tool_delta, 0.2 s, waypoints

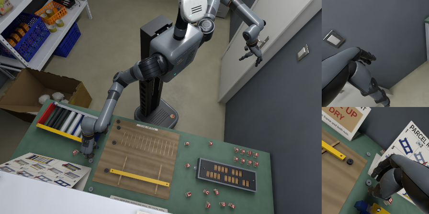R -318 1053 185, -1 100 -1, -26 -1 -97, 25, tips 17 26 123, 25 67 125, 6 67 125, -13 40 67. L 709 854 792, 0 100 0, -95 0 30, 96, tips 17 13 122, 29 -106 123, 6 -107 125, -18 -107 121. Base. Camera 1178, 8 90 43, 100 -9 0

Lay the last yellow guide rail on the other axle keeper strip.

R553511500500499503499t499501500i500500500m500500500r500500500 L501500499 B500500500
